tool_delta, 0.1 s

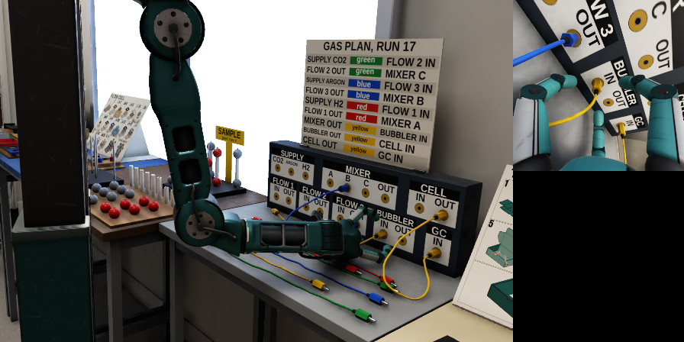R 297 407 1128, 79 8 61, 54 -57 -62, 72, tips 0 -46 151, 38 22 150, -38 22 150. Base. Camera 456, 1 22 98, 100 -3 0

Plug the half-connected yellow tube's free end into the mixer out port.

R504504486497501499534t500484501i518511502m482510502 B500500500
